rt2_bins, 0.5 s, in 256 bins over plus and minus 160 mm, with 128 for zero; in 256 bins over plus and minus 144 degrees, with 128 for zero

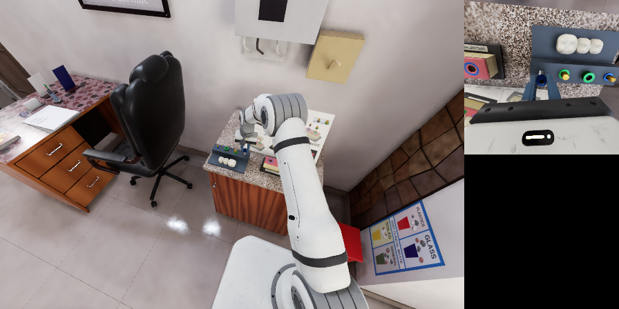R 611 338 87, 0 1 -100, -18 98 1, 19. Base. Camera -5 178 814, 59 23 -77, 36 -93 0

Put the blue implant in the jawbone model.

0 128 111 155 128 128 164 254 128 128 128
